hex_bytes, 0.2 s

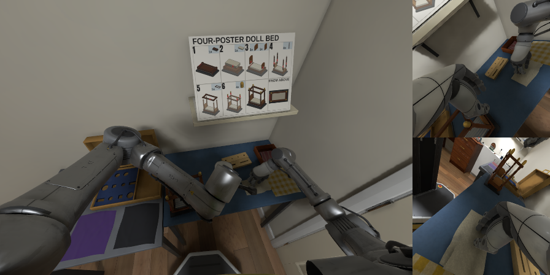R 290 760 386, 1 100 0, -98 1 -19, 19, tips 16 33 134, 25 68 135, 7 68 135, -11 44 71. L 77 552 284, 0 100 0, -13 0 -99, 32, tips 15 -27 134, 25 -74 136, 7 -74 135, -11 -43 71. Base. Head -4 45. Camera 784, 0 71 71, 100 0 0

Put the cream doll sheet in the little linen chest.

7F97D97F88007FF7E2C177F37EE7F67FF8277FC8008167FB800800800800800800800800800B1A800800800800800800800800800800800800800800800800800
